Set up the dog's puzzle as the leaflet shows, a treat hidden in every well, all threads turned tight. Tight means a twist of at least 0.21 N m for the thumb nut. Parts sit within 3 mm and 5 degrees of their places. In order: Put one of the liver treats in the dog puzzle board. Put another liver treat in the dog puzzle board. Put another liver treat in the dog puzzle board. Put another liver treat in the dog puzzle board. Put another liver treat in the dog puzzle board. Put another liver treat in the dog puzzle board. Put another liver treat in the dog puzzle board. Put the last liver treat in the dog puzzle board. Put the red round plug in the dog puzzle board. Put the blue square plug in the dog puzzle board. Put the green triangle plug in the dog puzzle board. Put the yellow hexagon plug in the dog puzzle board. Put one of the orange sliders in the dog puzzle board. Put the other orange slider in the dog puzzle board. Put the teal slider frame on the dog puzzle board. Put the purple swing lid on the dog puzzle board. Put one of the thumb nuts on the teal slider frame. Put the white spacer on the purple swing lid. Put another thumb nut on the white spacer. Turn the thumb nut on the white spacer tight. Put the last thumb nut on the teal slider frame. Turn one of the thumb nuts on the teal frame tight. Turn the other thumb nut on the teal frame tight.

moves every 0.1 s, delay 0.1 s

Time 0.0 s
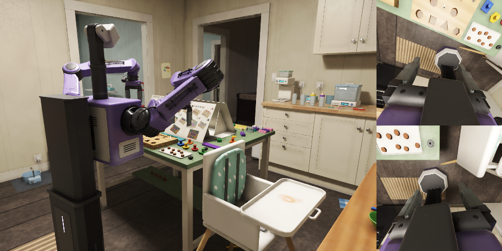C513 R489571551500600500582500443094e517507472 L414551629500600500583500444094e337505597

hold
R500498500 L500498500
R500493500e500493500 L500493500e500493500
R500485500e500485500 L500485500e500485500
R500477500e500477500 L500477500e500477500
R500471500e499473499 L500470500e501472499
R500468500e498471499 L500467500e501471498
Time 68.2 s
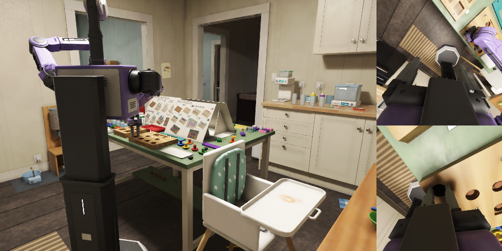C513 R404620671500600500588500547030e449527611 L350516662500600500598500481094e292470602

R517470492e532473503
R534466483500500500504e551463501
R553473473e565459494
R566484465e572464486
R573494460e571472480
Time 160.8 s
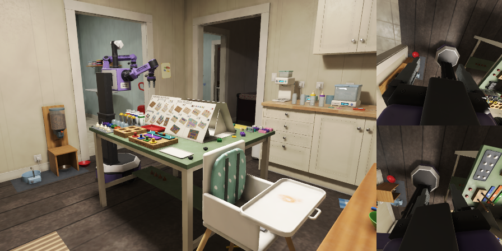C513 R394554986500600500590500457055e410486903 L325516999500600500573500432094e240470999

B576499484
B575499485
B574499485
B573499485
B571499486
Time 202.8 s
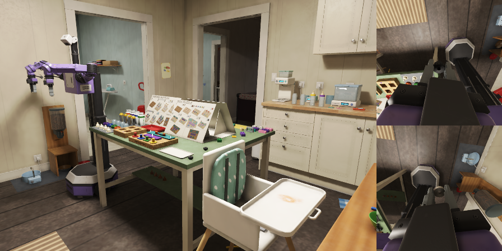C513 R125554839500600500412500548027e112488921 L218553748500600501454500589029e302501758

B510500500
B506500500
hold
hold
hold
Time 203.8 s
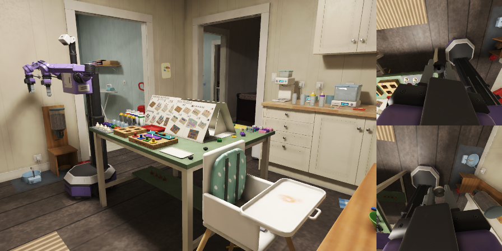C513 R123554836500600500412500548027e109488918 L216552745500600500453500588029e299501755

B509500510
B513500514
B516500519
B520500523
R500500499 B524501527
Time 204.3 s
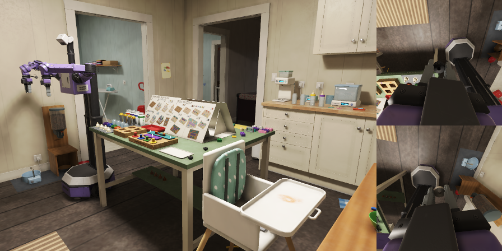C513 R120554826500600500410500543027e103488909 L217552740500600500449500586029e300501754

L501500500 B527501531
B531501534
B534501536
B538501541
B541502546
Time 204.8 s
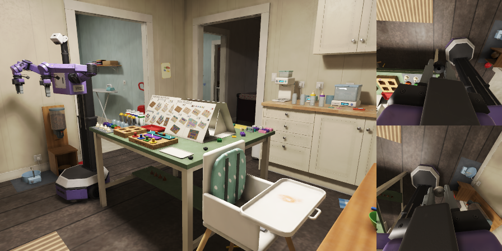C513 R116554801500600500405500532027e089488883 L223552728500600500439500579029e303501752

B544502550
R501500498 B547502552
B550503554
B553503558
B555503560
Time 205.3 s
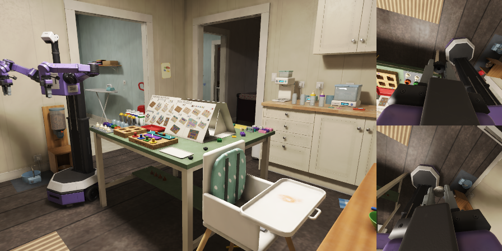C513 R115554762500600500401500513027e074488839 L235552711500600500425500566029e308501749

L501500499 B558503563
B561504567
B563504570
L502501499 B565505571
B567505573
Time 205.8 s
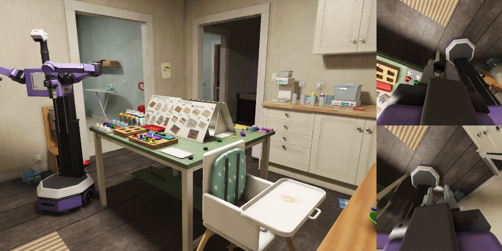C513 R125554712500600500401500489027e067488778 L253552692500600500411500546029e316501747

B569505575
B571505576
B572506579
B573506580
B575506581
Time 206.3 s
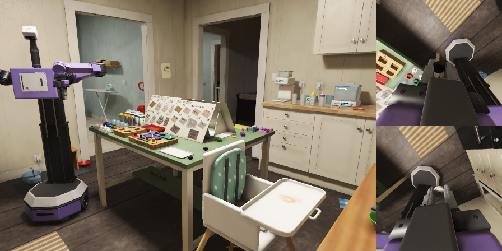C513 R152554659500600500408501461027e077488707 L281552676500600500402500518029e325501747

B576506581
B576507584
B577507584
B578507583
B578507583
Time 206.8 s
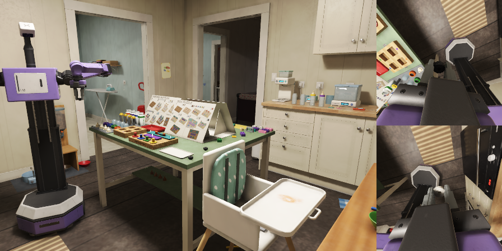C513 R197554613500600501425500434027e111488635 L314552669500600500401500487029e334501750

B578507585
B578507584
B578507584
B577507583
B576507582
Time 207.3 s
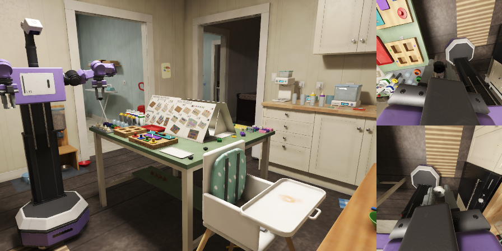C513 R256554582500600501450500414027e167488576 L349552673500600500410500456029e342501756

B576506580
B575506578
B574506578
B572506577
B571505574
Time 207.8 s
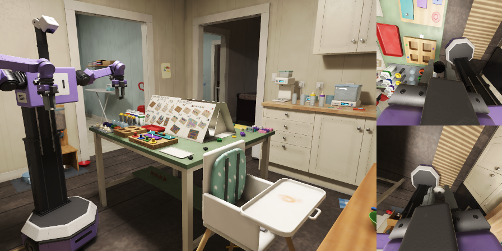C513 R319554572500600501479501402027e237488539 L380552687500600500428500431029e347501764

B569505572
B568505571
B566504569
B564504566
B561504564
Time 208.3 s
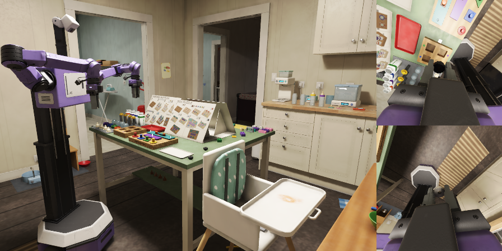C513 R377554580500600500506500400027e308488525 L404552707500600500450500414029e351501772

B559503562
B556503558
B554503557
B551503555
B548502550
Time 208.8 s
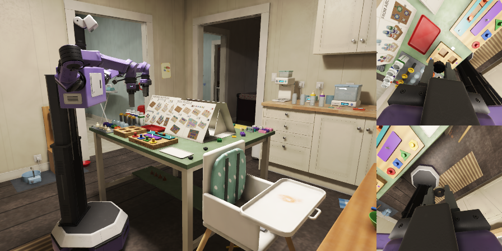C513 R421554599499600500529500404027e369488529 L418552729500600500471500404029e351501779

B545502547
B543502544
L499499499 B540502541
B536501536
B532501533
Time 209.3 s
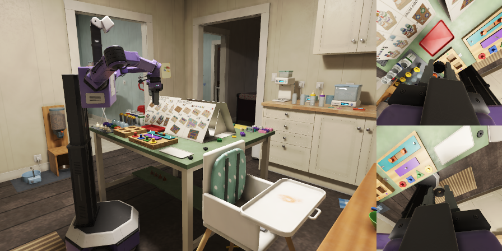C513 R452554620499600500546500411027e414488542 L425552747500600500489500401029e351501785

B529501530
R498499499 B526501526
L499500500 B522500521
R499500499 B518500518
R499500498 L500500499 B515500516
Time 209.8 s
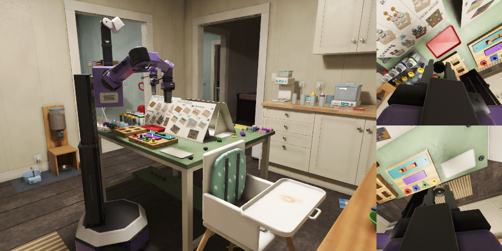C513 R468554634499600500555500416027e440488555 L429553758500600499499499400029e350501789

B511500513
B507500509
B504500506
L499499499
hold
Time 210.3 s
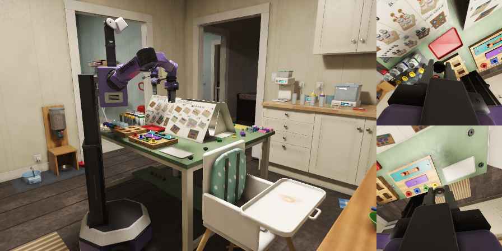C513 R473554639500600500558500418027e449488559 L430553761500600500502500400029e351501790

hold
hold
hold
hold
hold
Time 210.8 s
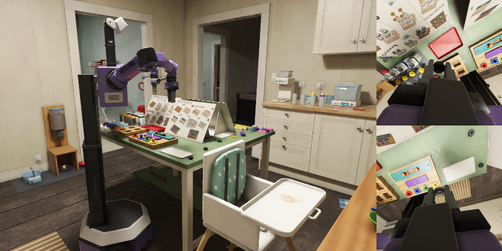C513 R473554639500600500558500418027e449488559 L430552761500600500503500400029e351501790

hold
R495507503
R489516507
R479532514
R469545521e517505520
R461556526e523508529
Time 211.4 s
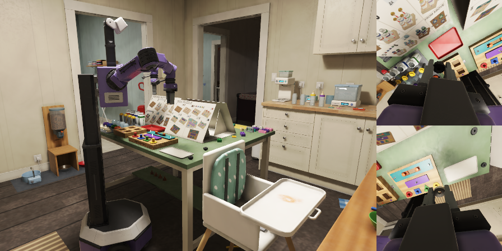C513 R470558641500600500558500418027e451488561 L429552761500600500503500400029e350501790

R457562529e527509538
R455564530e530513546
R454565530e530518554
R454565530e529525559
R455564529e524529565
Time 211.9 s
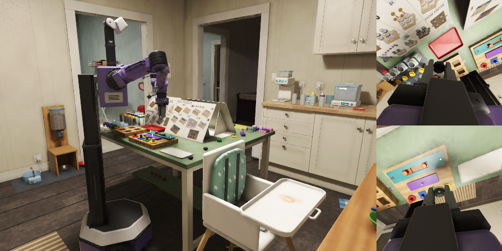C513 R454583652500600499558499418027e462492578 L429552762500600500503500400029e350500790

R459559527e519532561
R464552523e513532553
R474539517e508527537
R484528510e504520524
R492515505e502511511
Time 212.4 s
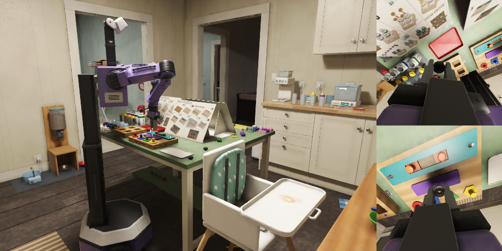C513 R438606663500600499558499418027e469503601 L429553762500600500503500400029e350500790

Re501505504
hold
hold
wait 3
R500501500
R500503500500500499500
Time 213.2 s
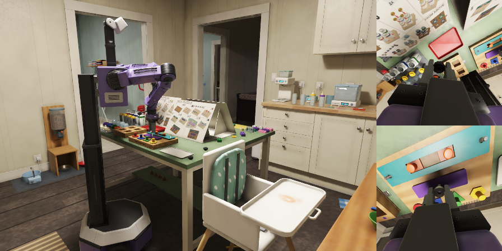C513 R436610664500600500558500418027e470506604 L429552762500600500503500400029e350500790

R499504500
R499504500
R499505500
R500505500
R500506499
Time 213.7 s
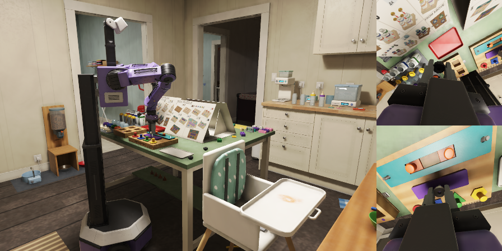C513 R436612664500600500558500418027e470507605 L429552762500600500503500400029e350500790

R500506499
R500507500
R500507500
R500507500
R500507500
